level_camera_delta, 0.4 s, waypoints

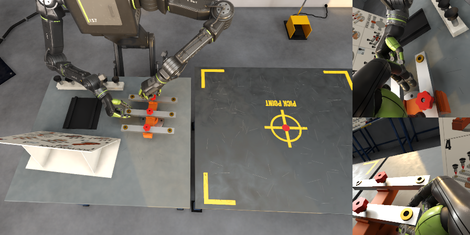R -256 884 479, 84 54 -6, -7 1 -100, 13, tips 16 26 124, 17 65 125, 6 45 63, -10 43 56, -22 42 51. L -141 837 548, 0 100 -2, 99 1 16, 44, tips 15 -17 124, 23 -76 125, 6 -76 125, -10 -40 66, -22 -39 59. Base. Camera 965, -2 89 45, 100 3 0

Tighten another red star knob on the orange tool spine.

R500500499500501501487t504534486i505467484m500500500r501500500l501499501 L495487426501474501499t500500500i500500500m500500500r500500500l500500500 B500500500
